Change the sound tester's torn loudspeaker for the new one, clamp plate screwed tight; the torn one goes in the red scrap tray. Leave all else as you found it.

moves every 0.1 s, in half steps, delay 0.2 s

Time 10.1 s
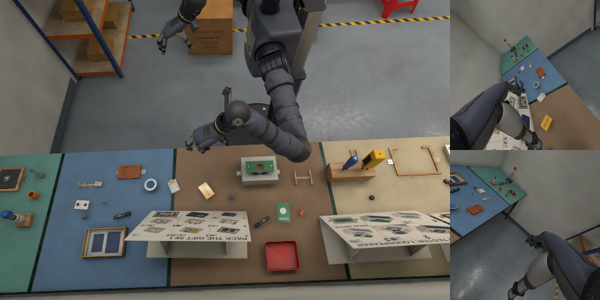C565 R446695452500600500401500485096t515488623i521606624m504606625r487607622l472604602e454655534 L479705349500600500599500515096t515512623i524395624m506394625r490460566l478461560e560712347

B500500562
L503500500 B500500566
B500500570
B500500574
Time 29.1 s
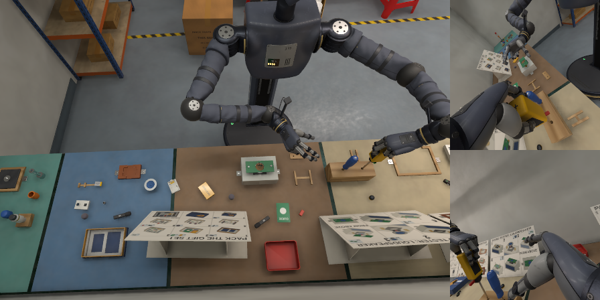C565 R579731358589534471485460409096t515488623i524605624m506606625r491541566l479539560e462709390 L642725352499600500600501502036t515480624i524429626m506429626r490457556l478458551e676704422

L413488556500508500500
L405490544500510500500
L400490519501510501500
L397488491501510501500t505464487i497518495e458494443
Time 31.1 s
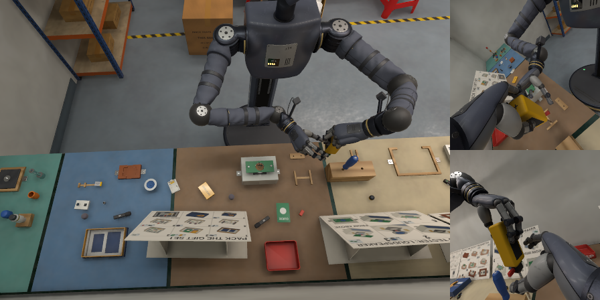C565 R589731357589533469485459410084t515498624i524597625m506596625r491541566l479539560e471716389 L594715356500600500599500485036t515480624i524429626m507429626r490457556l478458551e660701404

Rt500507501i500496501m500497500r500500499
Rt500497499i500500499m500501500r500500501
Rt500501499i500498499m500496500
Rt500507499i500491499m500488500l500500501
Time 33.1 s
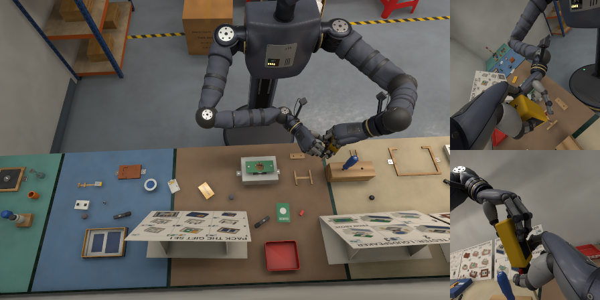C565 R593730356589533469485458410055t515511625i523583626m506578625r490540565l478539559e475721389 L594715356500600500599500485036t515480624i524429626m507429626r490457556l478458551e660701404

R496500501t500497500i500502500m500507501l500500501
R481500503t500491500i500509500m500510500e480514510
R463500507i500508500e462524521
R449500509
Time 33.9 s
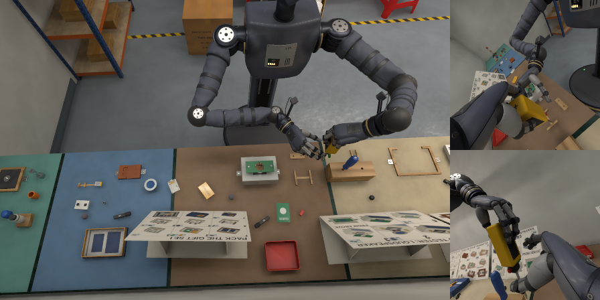C565 R583731358589533469485458410081t515499625i524594626m506594625r490540566l478539560e465725394 L594715356500600500599500485036t515480624i524429626m507429626r490457556l478458551e660701404

hold
R500498500
hold
R496500501t500503500i500497500m500495501e497490497
R476502500502500509500t500504500i500496500
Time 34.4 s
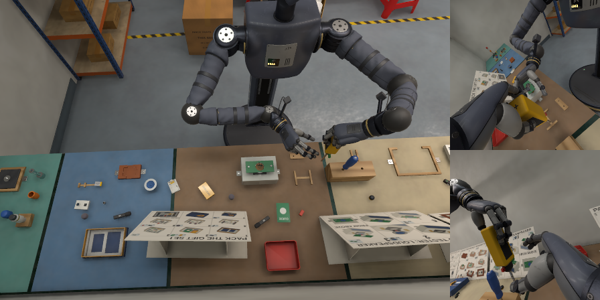C565 R578731358589533469485458410081t515498625i524594626m506594625r490540566l478539560e460725396 L594715356500600500599500485036t516480624i524429626m507429625r490457556l478458551e660701404

R452504498505502517500i500496500m500496500 L496498501500498500500
R427508497510502526500t500503500i500497500 L473498500500492500500
R410510496513502532500t500507500i500497500m500496499r500500499l501500499e427428530 L448498499500484500500
R398510496513502534500t500501500i500499500m500499500r499500500l501500500e423414538 L419496498500474500500
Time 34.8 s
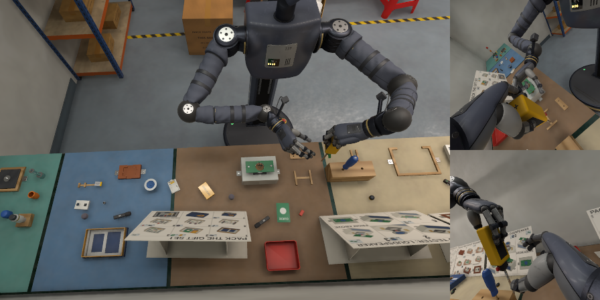C565 R573731358587539469487459410073t515502625i524591626m506590626r490540566l478539560e455720397 L594715355500600500599500486036t516480624i524429626m507429625r490457556l478458551e660701404

R397510494513504534500t500506500i500496500m500496500r500500499l501500499e432418544 L401496499501468501500
R400510494514504536500t500498500i500501500m500502501r500500501l500500501e439424548 L392496498501466501500
R401512496514502536500m500502500e447430552 L391496497500464500500e474492483
R400512494514502536500e455434555 L391496497500464500500t502465488m499517493
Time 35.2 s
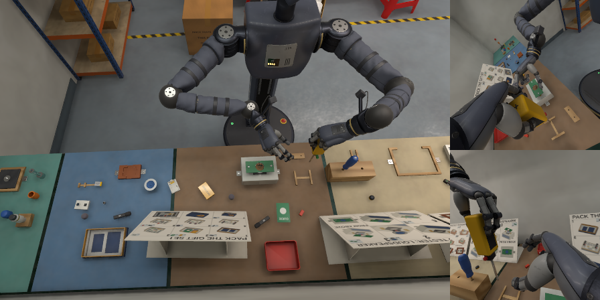C565 R552735357574561472494465406067t515506625i523588626m506588625r490540566l479539559e439704405 L578715355500600501600500503036t516480624i524429626m507429625r490457556l478458551e655701400

R400512494514502536500 L390496498501464501500
R401512493514504536500 L388496497500464503500
R401514493514504536500 L390498498499464501500
R403514495515502537500l500500499e478466542 L391498497500462500500
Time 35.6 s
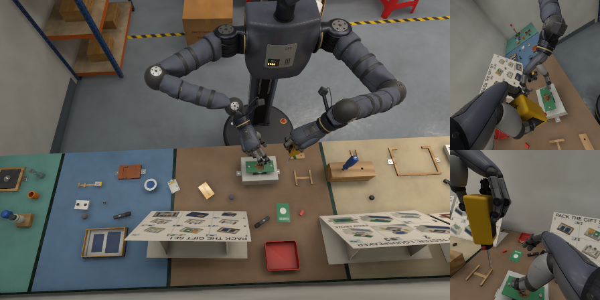C565 R530738356554581478500474403070t515505625i524589626m506589625r490540567l479539560e429691416 L555715354499600502596500530036t516480624i524429626m506429625r490457556l478458551e643697393

R403514495515502537500e486468535 L394498497500464500500
R403514495513502537500 L405502497499468501500
R403516495513504537500 L419510498499474501500
R405516495514504536500 L445518499499480501500
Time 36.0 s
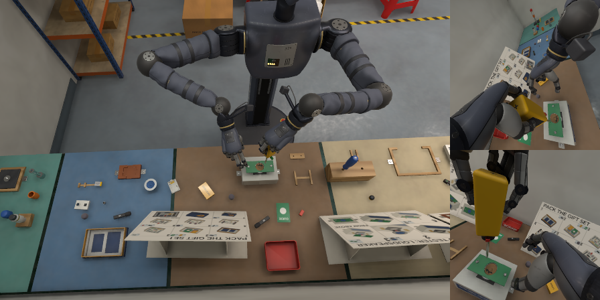C565 R508742354530594486503485401070t515504625i524589626m506590625r490540567l479539560e424684426 L532715353499600502584500554036t516480624i524429626m506429625r490457556l478458551e626691388

R413514494513502534500 L469524499499488501500
R432510494510502526500e492506512 L489518500
R453506497506502519500e495506507
R477504499e499504501 L501498501500500500500
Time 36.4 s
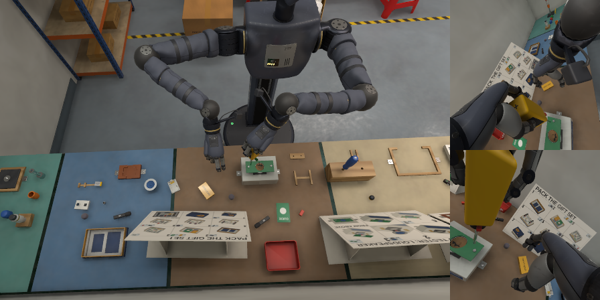C565 R486746353505600495504495400070t515504625i524589626m506590625r490540567l479539559e421683431 L518719353498600501575501566036t516480624i524429626m506429625r490457556l478458551e614691386

R493500501501500504500
hold
hold
hold
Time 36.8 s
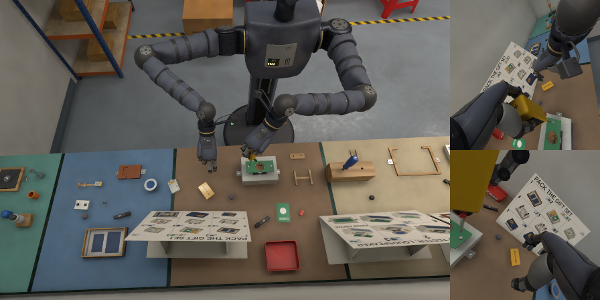C565 R479747353496600498503499400070t515504625i524589626m506590625r490540567l479539559e421684432 L518720353498600501575501566036t516480624i524429626m506429625r490457556l478458551e614691386

Lt501465488
hold
R503498500 L501496501
hold
hold
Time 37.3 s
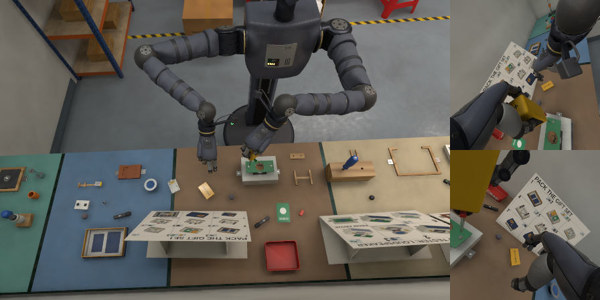C565 R479747353496600499503499400070t515504625i524589626m506590625r490540567l479539559e421684432 L518720353498600501575501566036t514480624i524429626m506429625r490457556l478458551e614691386

hold
L498508504501500501500
L495516507
L496516504
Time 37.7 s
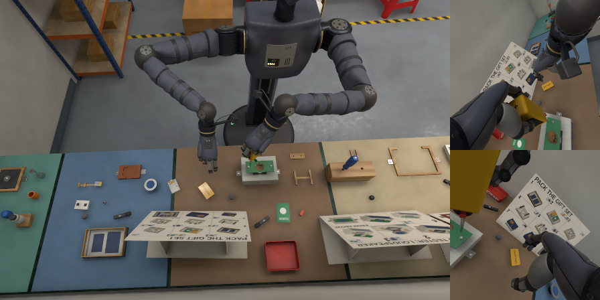C565 R479746353496600499503499400070t515504625i524589626m506590625r490540567l479539559e421684431 L518720353498600501575501566036t514480624i524429626m506429625r490457556l478458551e614691386

L499510501
L500508503
L500506503t504465488
hold
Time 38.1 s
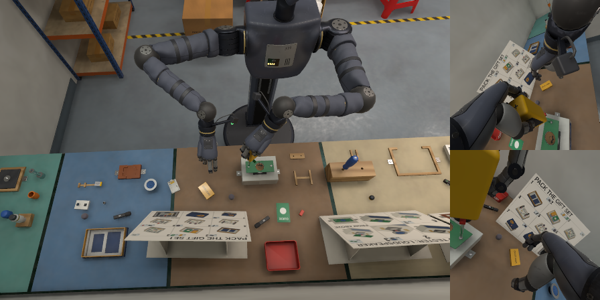C565 R479746353496600499503499400070t515504625i524589626m506590625r490540567l479539559e421684431 L518724353497600502575501566036t514480624i524429626m506429625r490457556l478458551e614694386

hold
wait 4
L500500500
L500504500
L501512501
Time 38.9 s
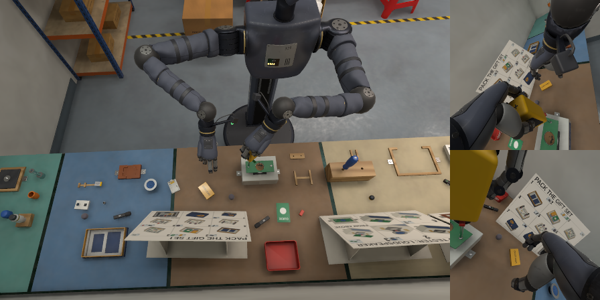C565 R479746353496600499503499400070t515504625i524589626m506590625r490540567l479539559e421684431 L517725353497600502575501566036t514480624i524429626m506429625r490457556l478458551e614694386

L501520501e503506500
L503522500501498499500e503504500
hold
hold
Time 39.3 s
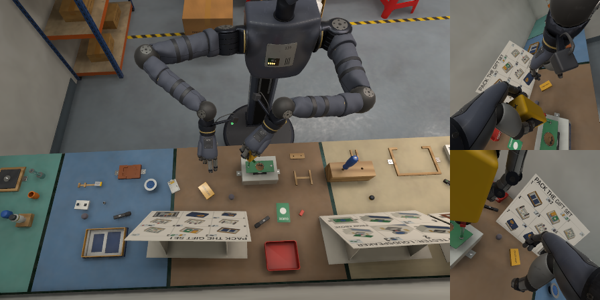C565 R480746353496600498503498400070t515504625i524589626m506590625r490540567l479539559e421684431 L517725354496600501575502566036t514480624i524429626m506429625r490457556l478458551e614695386

hold
Lt505465488m499517494
hold
hold
